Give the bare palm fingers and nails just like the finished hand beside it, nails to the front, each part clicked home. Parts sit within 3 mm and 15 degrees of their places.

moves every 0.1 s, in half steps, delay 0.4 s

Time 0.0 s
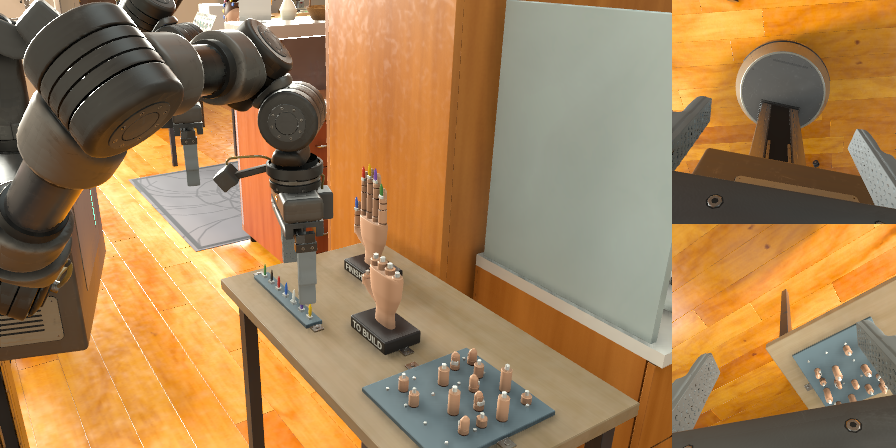C522 R487598443500600500475500597110e451523391 L435589527500600500525500403110e413513589

hold
R500496500 L500496500
R500484500e500484500 L500484500e500484500
R500468500e500468500 L500468500e500468500
R499452502e499454502 L498454499e498456499
R497446501e497452503 L498446499e496452500
R500446500e497452501 L500446500e496452500
R500452500e500454500 L500452500e500454500
R500456500e500454500 L500456500e500454500
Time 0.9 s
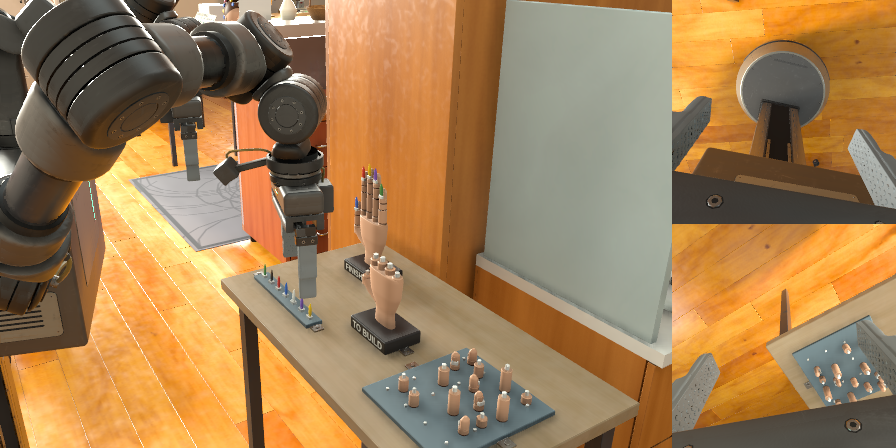C522 R487595443500600500475500597110e451520391 L435586527500600500525500403110e413510589

R500456500e500454500 L500456500e500454500
R500456500e500454500 L499456502e500454500
R500456500e500456500 L499456502e502456501
R498458499e500458500 L500456500e502458501
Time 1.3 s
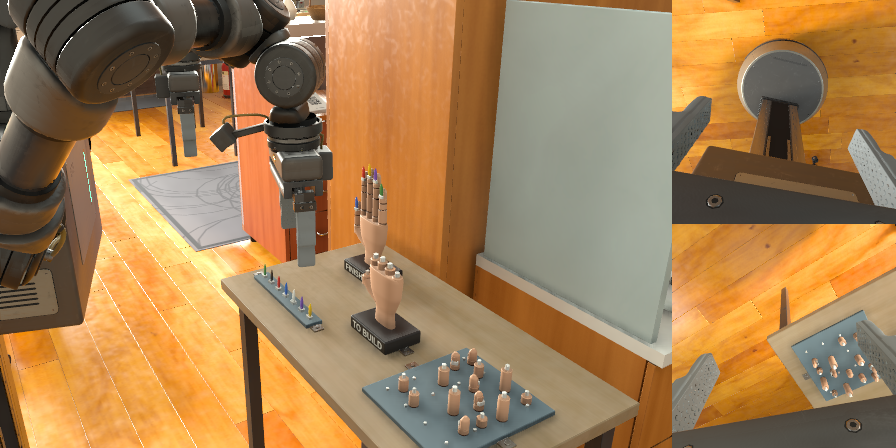C522 R487584443500600500475500597110e451510392 L435575527500600500525500403110e412500588

R500462500e503460497 L500462500e504460500
R500476500e506470496 L500478500e506468501
L500492500e506484501
hold
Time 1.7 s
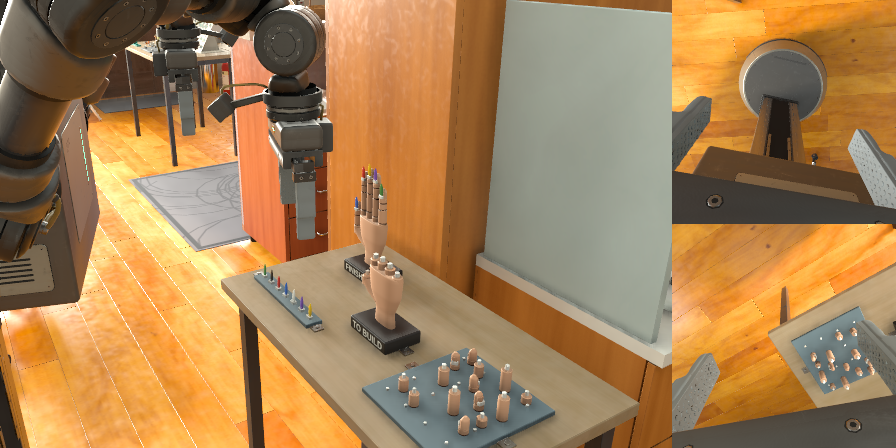C522 R487575443500600500475500597110e451501392 L435566527500600500525500403110e412491589

hold
hold
hold
hold
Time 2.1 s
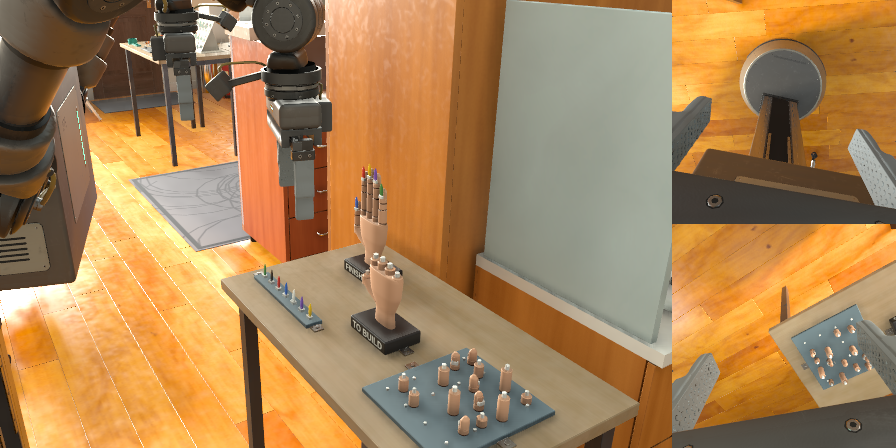C522 R487570443500600500475500597110e451495391 L435561527500600500525500403110e413485589

B508500505
B522500515
B538501527
B550502535
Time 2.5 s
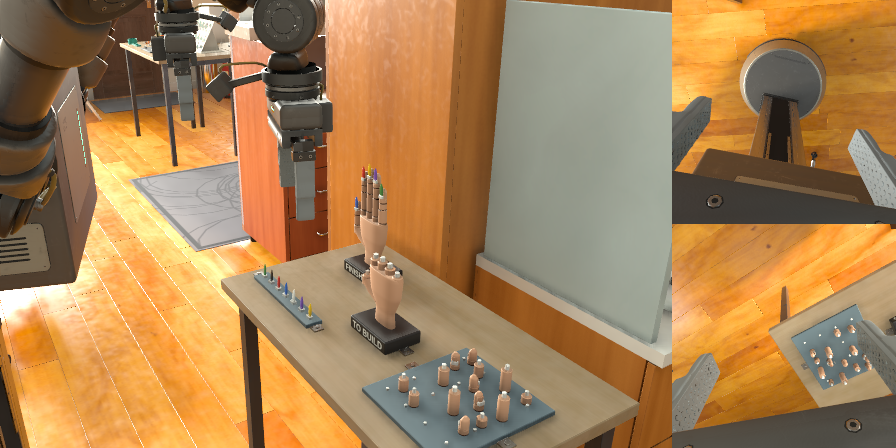C522 R487570443500600500475500597110e451495391 L435561527500600500525500403110e413485589

R517506511 B557502538
R507502508 L507502508 B557502537
B549501533
B537501526
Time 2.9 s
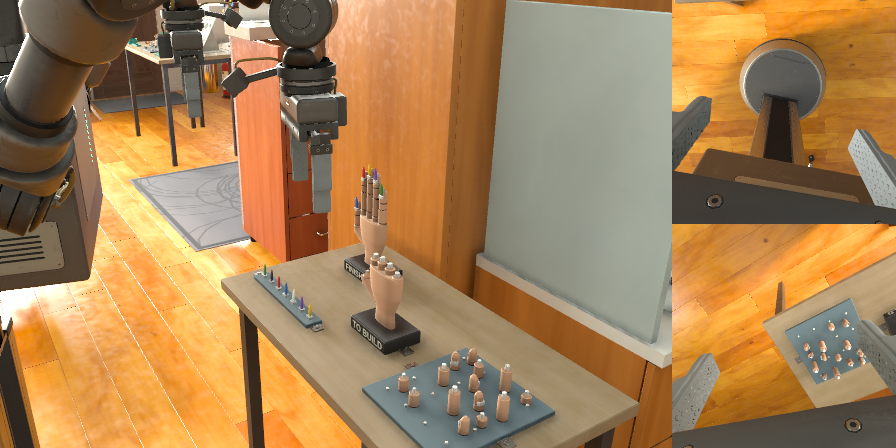C522 R494569449501600501472500596110e463495397 L439560530501600500529500404110e417485592

B520500514
L489496491
R491496492
hold
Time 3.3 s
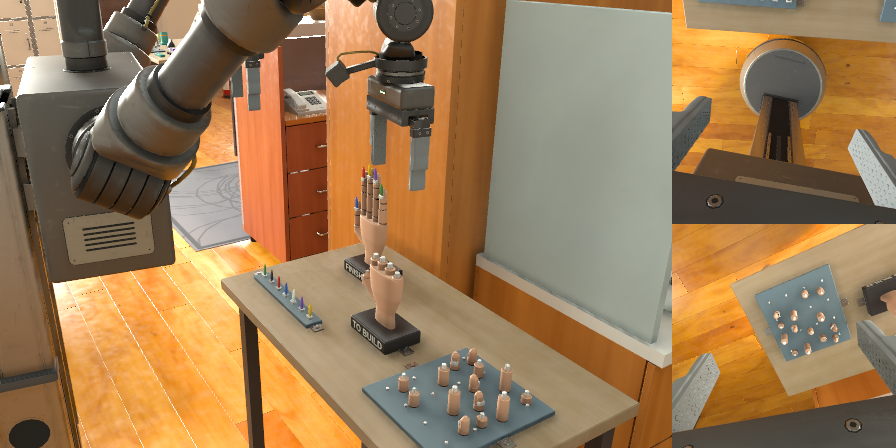C522 R522571472499600500462500592110e493495415 L459561547499600500539500408110e427485604

hold
hold
hold
hold
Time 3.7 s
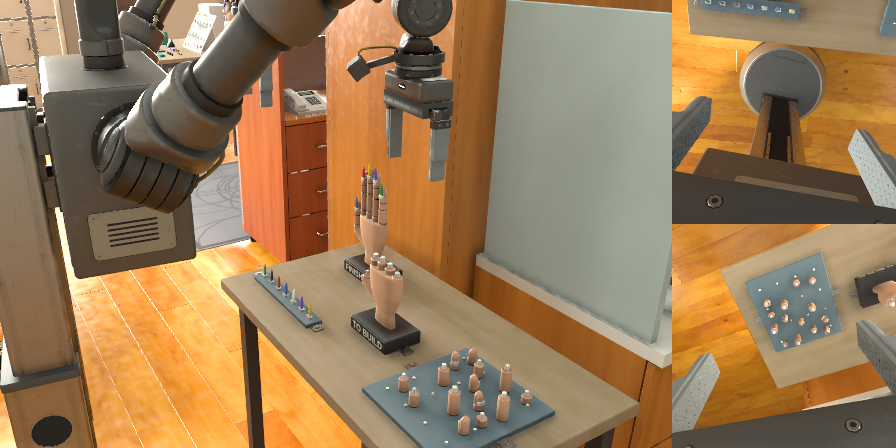C522 R526570476500600500459500591110e500495419 L461561550500600500541500409110e430485607

hold
hold
hold
E497501
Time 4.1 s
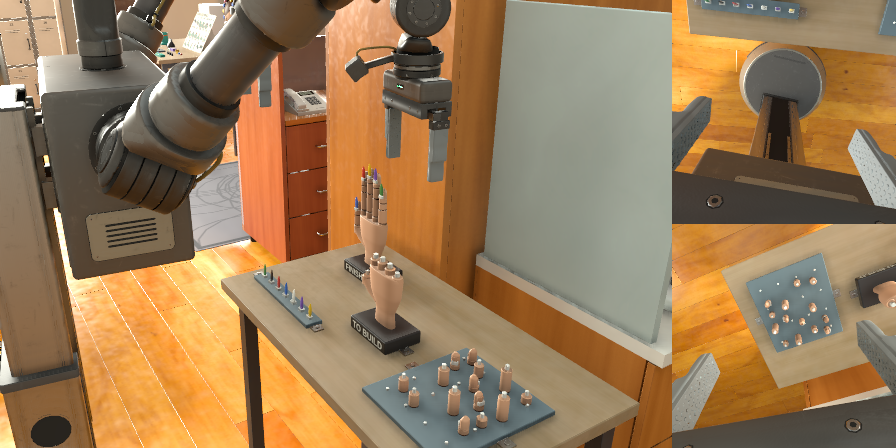C522 R527570476500600500460500591110e500495419 L461561550500600500541500409110e430485607

E482509
E460520
E445528
E449526
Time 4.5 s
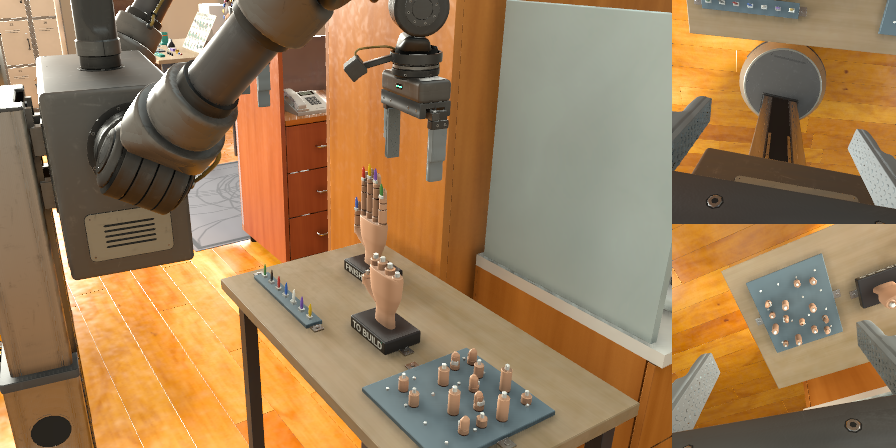C522 R526570476500600500460500591110e500495419 L461561549500600500541500409110e430485607

hold
hold
hold
hold
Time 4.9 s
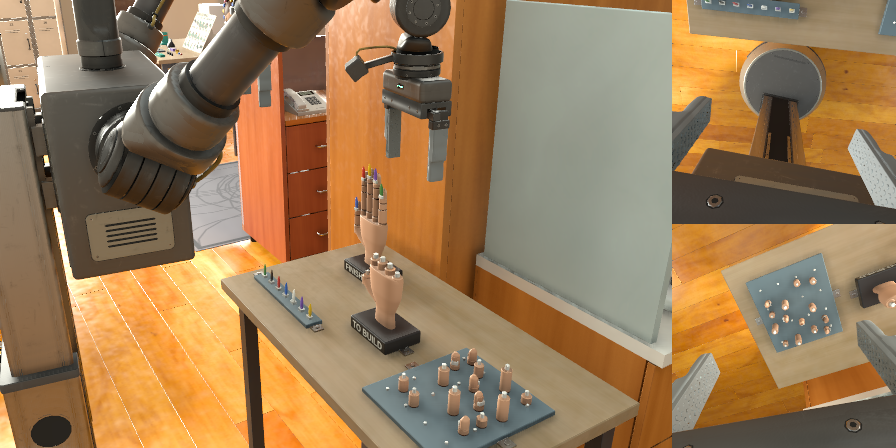C522 R526570476500600500459500591110e500495419 L461561550500600500541500409110e430485607

hold
hold
hold
hold
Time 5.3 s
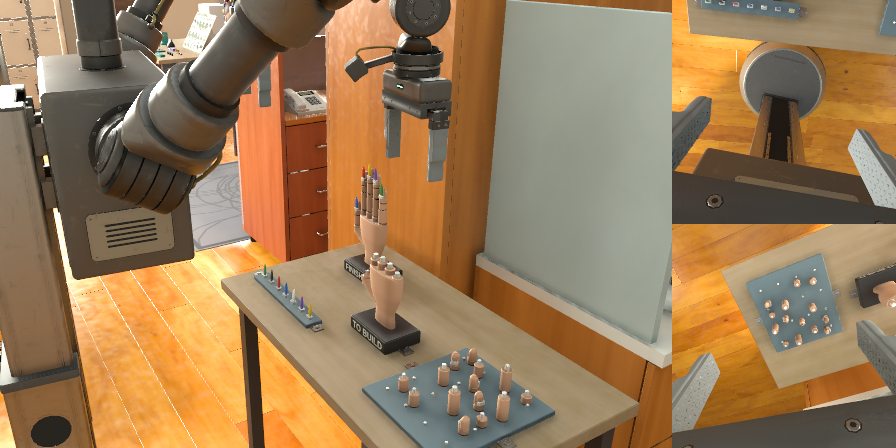C522 R526570476500600500460500591110e500495419 L461561550500600500541500409110e430485607

R501500496
R502498488502502501500
R504496478
R506494466504504499500e481500470
R507494458504504499500e476500461
R505494451506504500500e475504453
R506496443508504501500e473510446
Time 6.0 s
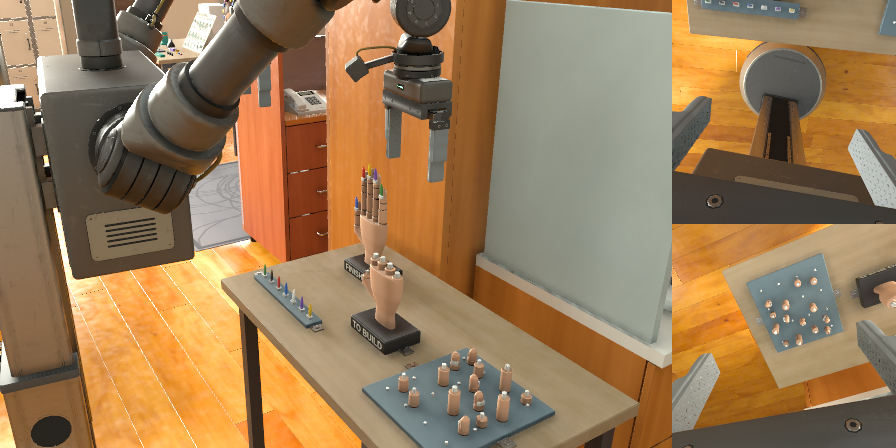C522 R526570475500600500460500592110e500495418 L461561550500600500541500409110e430485607

R504500437510504502500e467516439
R501504432512504502500e464522434
R496508428514504503500e462528429
R494514430516502504500e461536426
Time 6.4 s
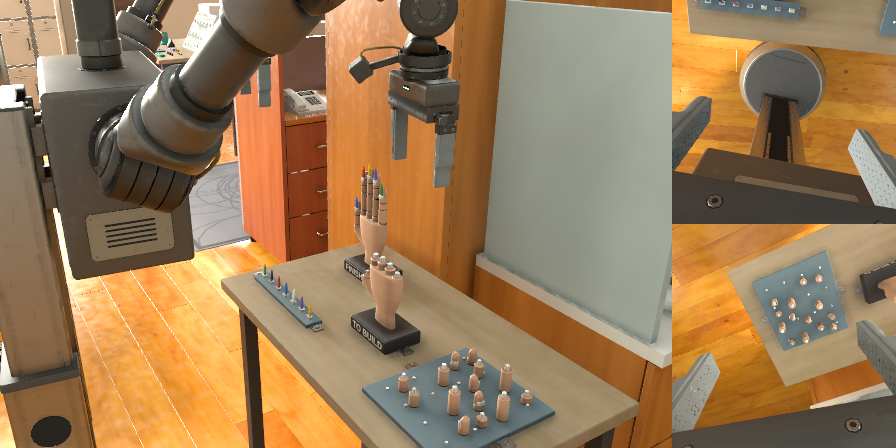C522 R528569467500600504462496593110e496496410 L461561550500600500541500409110e430485607

R489522432519500505500e461546426
R485530437523496506500e462558424
R482538444525494507500e465568426
R478548456529490508500e470580430
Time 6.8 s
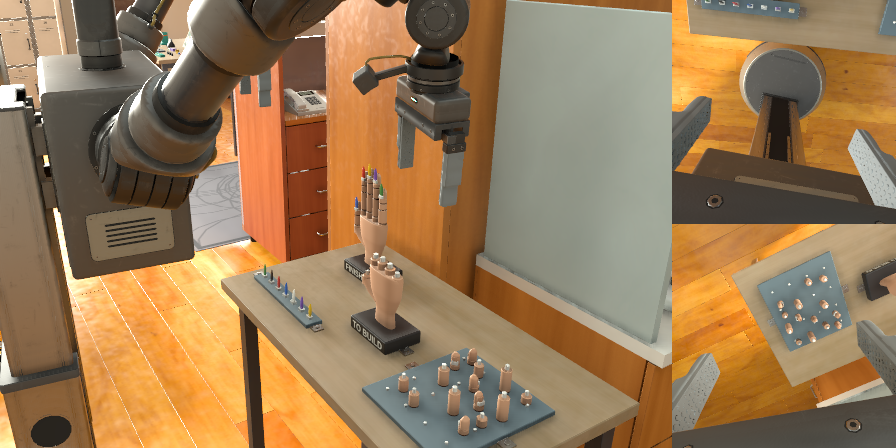C522 R528569454498599513465488593110e488500396 L461561550500600500541500409110e430485607

R475556470531488507500e476588436
R473562486533484508500e483596443
R473564503534480506500e494604453
R478566520537476505500e506610466
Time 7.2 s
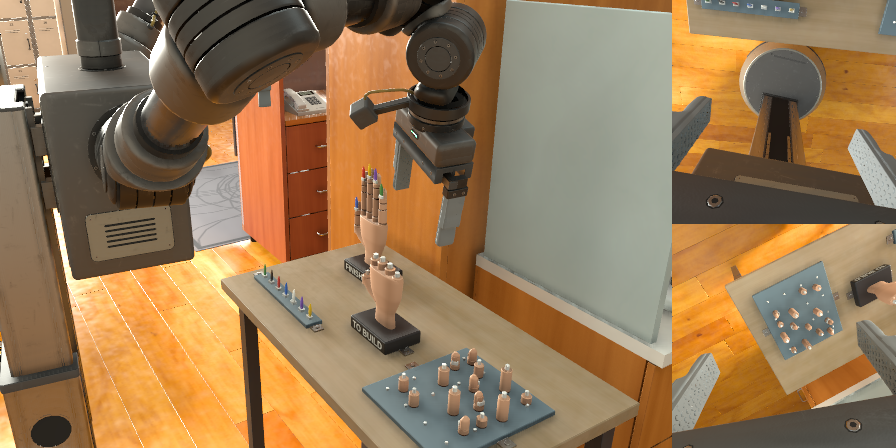C522 R525575441494596528464472589110e481512381 L461561550500600500541500409110e430485607

R483566536535474502500e516608478
R489566547534472500500e529608491
R496564558534472495500e537606505
R505562568528472493500e548600515
